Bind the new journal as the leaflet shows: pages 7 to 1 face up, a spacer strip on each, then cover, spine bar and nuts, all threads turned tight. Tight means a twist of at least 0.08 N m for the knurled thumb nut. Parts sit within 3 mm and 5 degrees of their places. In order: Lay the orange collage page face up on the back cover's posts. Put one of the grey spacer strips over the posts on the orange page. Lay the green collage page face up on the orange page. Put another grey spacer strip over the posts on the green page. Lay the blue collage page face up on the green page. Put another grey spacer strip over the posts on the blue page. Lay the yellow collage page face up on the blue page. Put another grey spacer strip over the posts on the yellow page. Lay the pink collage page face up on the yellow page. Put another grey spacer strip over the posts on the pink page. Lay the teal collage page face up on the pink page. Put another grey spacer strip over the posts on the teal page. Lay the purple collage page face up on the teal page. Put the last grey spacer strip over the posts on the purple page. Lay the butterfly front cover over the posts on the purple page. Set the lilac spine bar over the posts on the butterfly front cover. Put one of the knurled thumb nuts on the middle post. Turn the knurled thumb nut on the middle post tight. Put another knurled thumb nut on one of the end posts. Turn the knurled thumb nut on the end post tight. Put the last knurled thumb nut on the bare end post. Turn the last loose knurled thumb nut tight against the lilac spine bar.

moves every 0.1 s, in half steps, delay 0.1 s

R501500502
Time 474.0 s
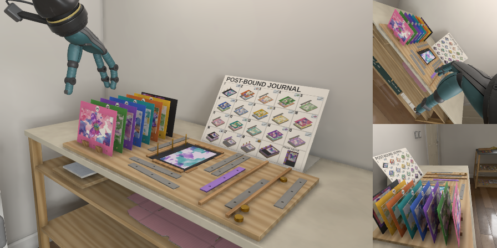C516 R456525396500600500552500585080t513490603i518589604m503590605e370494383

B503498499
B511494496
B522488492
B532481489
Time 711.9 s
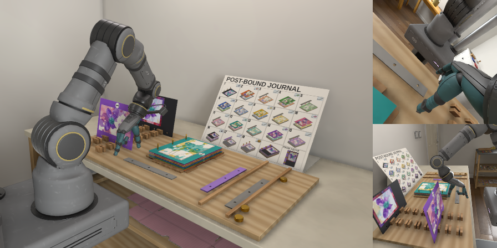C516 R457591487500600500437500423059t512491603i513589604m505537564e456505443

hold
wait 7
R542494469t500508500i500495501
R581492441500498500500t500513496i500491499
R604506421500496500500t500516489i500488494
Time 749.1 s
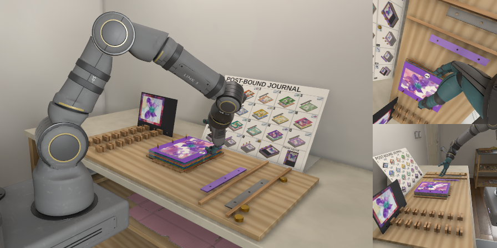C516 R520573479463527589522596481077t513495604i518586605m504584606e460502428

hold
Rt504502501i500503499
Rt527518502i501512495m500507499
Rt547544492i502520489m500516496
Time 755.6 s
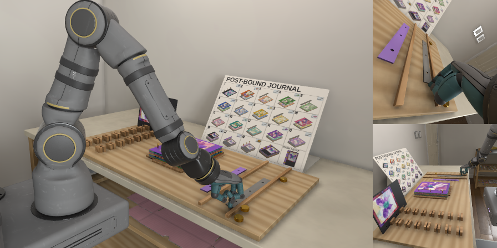C516 R532599420519598507592480534000t518538567i515540604m505537562e452497418

R495500508
R504500495
R513500487
R520500483
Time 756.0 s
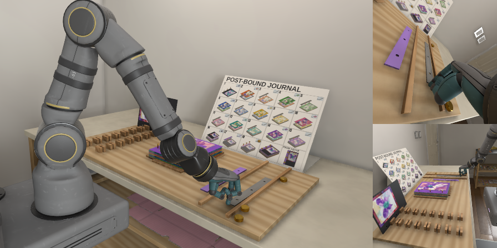C516 R531599423519598507592480534000t518538567i515541604m505537562e451497418

R522502483
R520500490
R513500499
R505500516
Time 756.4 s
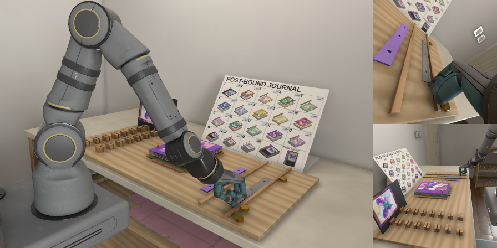C516 R534599420519598507592480534000t518538567i515541604m505537562e454498418

R498500527i499503501
R495500537
R493500538
R493500526
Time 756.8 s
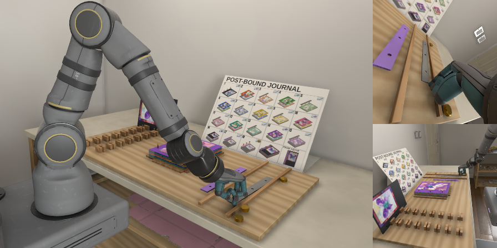C516 R534599423519598507592480534000t518538567i514542605m505537562e454498419

R495500508i500498500
R504500495i500501500
R513500487i500497499
R520500483
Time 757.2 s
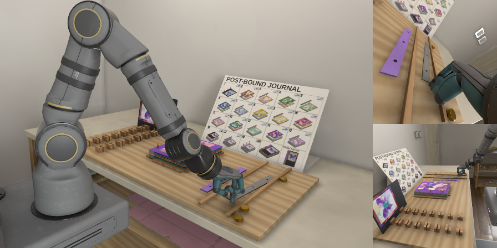C516 R533599426519598507592480534000t518538567i514542605m505537562e453497419

R522500483i500498500
R522500493
R522500508
R522500519
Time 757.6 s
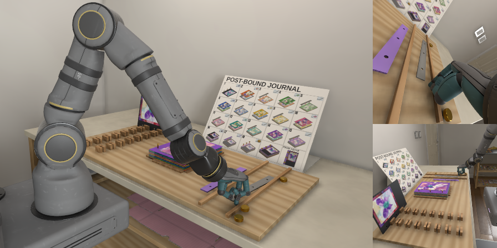C516 R536599423519598507592480534000t518538567i514540605m505537562e455498419

R523498525
R530498535
R539500546
R548500557
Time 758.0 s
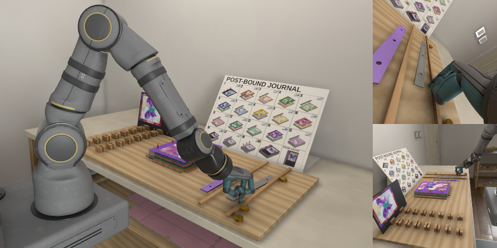C516 R539599426519598507592480534000t518537567i515539604m505537562e457499421

R553500564i500502501
R554500565
R555500567
R557500566i499502501
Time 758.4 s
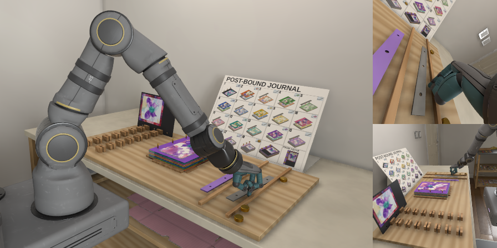C516 R548599436518598507592480534000t518537567i515539604m505537562e462502425

R552500566i499503501
R532498553
R508500538
R495500522
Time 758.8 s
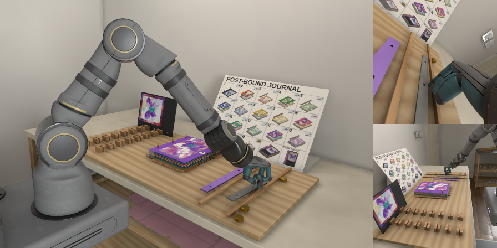C516 R556599446518598507592480534000t518537567i514540605m505537562e466505429

R494498509
R499492503
R504480500
R503462498i500499500
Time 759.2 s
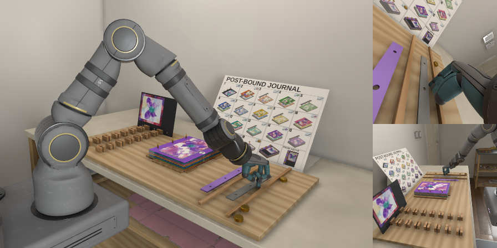C516 R555599449519598507592480534000t518537567i514542605m505537562e466505430

R503450498e480482458
R503456498i500499500e483484463
R503472498
hold
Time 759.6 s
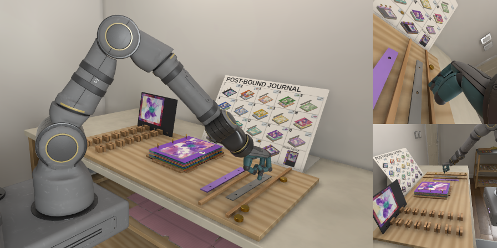C516 R556592449519598507592480534000t518537567i514541605m505537562e463503425

hold
hold
hold
Rt500500502i500503501m500500501
Rt499498514i499515503m500501509
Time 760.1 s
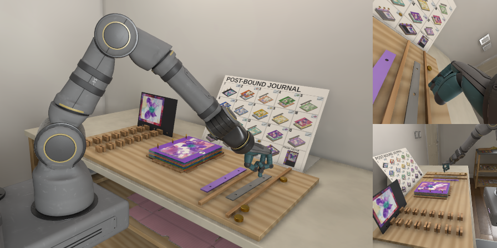C516 R556591449519598507592480534000t518537567i514540605m505537562e463502424

Rt497484532i499531504m499508527
Rt495461534i501538501m498532539
Rt496457521i503535497m499550531
Rt498467505i502523496m500538515
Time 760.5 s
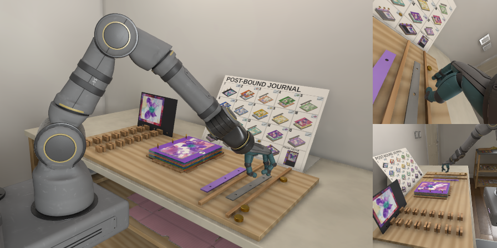C516 R556591448519598507592480534036t514514603i514572608m504554598e463502424

Ri503513497m500522502
Rt500493498m500511499
Rt500497499
Rm500504500
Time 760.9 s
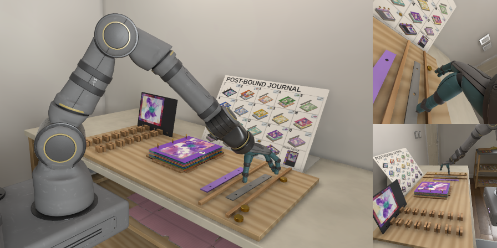C516 R556591448519598507592480534080t513491603i518588605m504588605e463502424

hold
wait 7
R500498500497478499500t500509502i500496501m500496500
R497496499494454502500t500514502i500491501m500491500
R495496496492436503500t500516501i500489500m500488500
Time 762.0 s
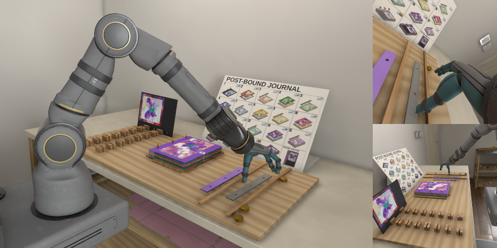C516 R556591449519598507591480536080t513491603i518587605m504589605e463502424

R492498495491428504500t500512500m500488500
R492500495491426504500t500510500i500497498m500488500
R492500495492426503500t500512500i500494499m500488500
R492498495492426503500t500507500i500489500m500488500
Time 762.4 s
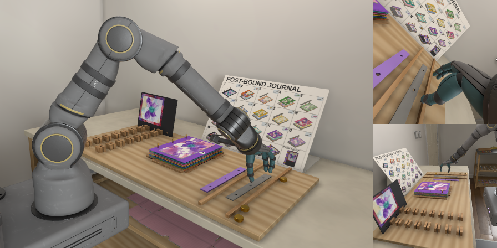C516 R555590448515598509572483568054t513508605i518575605m504574605e467504421

R492496495492426503500t500505500i500488500m500490500
R492496495492426503500t500503500i500493500m500495500
R492496495492426503500t500503500i500495500m500497500
R492496495492426503500t500507498i500495499m500497499
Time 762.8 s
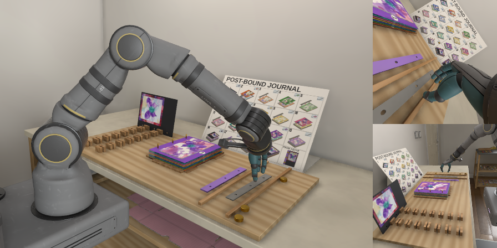C516 R554590448510599509539487591034t513516605i518563605m504562605e473508420

R492496495492426503500t500501500i500498500m500499500
R491496497489426502500
R491496497489426502500
R491496497491426501500
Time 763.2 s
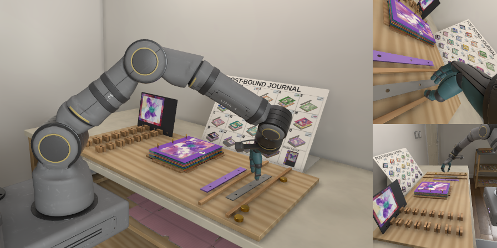C516 R552589447506599508503491600027t513520604i518560605m504560605e481515419

R489496498492426503500
R485494495492426503500
R482496495491426504500
R481512493492430503500
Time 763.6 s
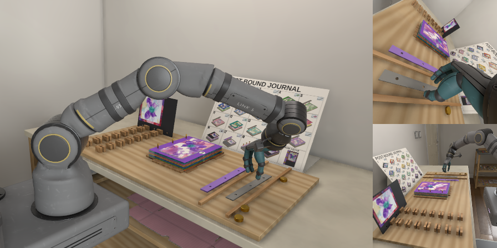C516 R550588446502600505458497591029t513518605i518560605m504560605e487524420

R480530494492436503500
R485530495494454502500
hold
hold
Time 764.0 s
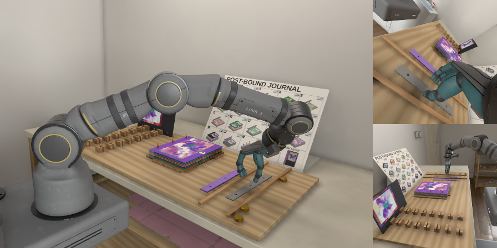C516 R548591445500600501431499572029t513518605i518560605m504560605e491531422

hold
hold
hold
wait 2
B500496500
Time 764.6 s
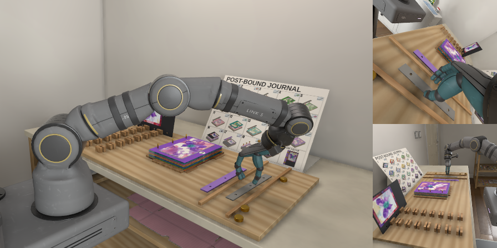C516 R547592445500600500426500567029t513518605i518560605m504560605e492532423

B498484500
B495471499
B494464499
R501500497 B496469500
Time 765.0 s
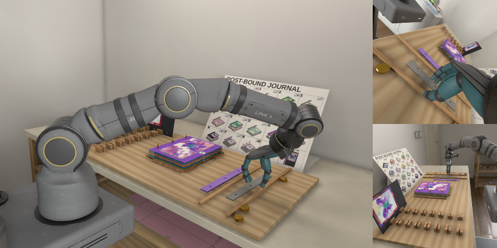C516 R553592438500600500426500567029t513518605i518560605m504560605e496532418

B498483500
hold
hold
hold
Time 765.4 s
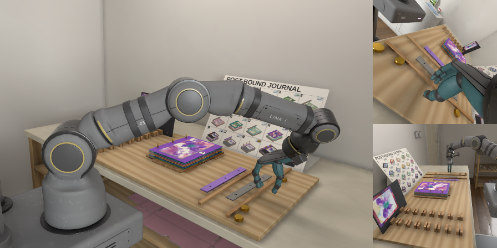C516 R557592434500600500426500567029t513518605i518560605m504560605e502532412

hold
hold
hold
R487486535
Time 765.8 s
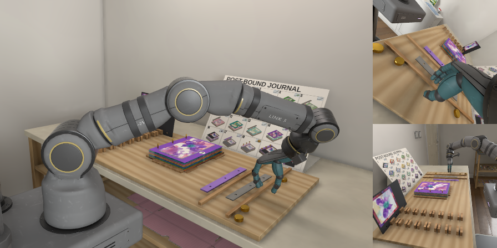C516 R557592434500600500426500567029t513518605i518560605m504560605e502532412

R473478569
R466488591
R466508588
R475516561
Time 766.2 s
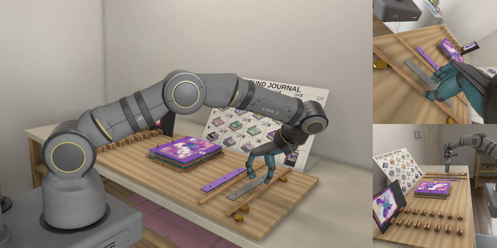C516 R553590444500600500426500567029t513518605i518560605m504560605e500529415

hold
hold
hold
hold
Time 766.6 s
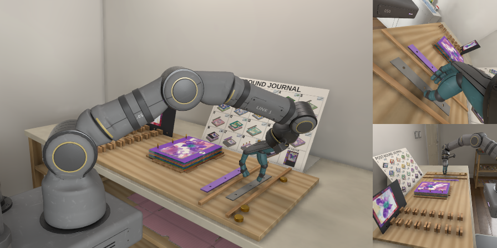C516 R551592449500600500426500567029t513518605i518560605m504560605e498527418

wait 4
R501516502
R501532502
R501538502
R501532502
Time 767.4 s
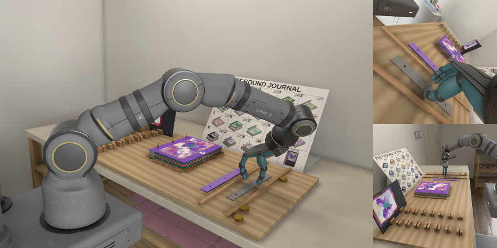C516 R551595450500600500426500567029t513518605i518560605m504560605e499528418

R501520502
hold
hold
R500502500
